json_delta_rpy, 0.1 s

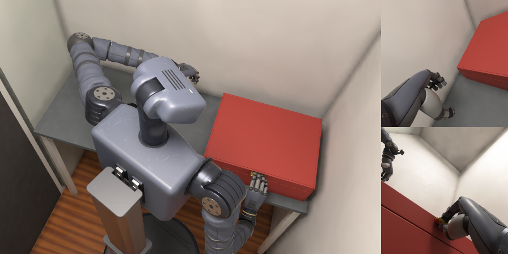R 414 -231 137, 93 36 0, 0 0 100, 3, tips 14 36 123, 19 54 126, 5 55 126, -13 54 123, -28 50 110. L 519 223 273, 9 -2 -100, -97 24 -9, 58, tips 15 -10 125, 21 -83 125, 4 -83 125, -13 -84 122, -28 -85 109. Base. Camera -324 -343 1484, 47 29 -83, 61 -79 7

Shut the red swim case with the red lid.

{"right": {"grip": 0.00, "ring": {"ring_x": -1.1, "ring_y": -1.2, "ring_z": -1.0}}, "left": {"grip": 0.61}}
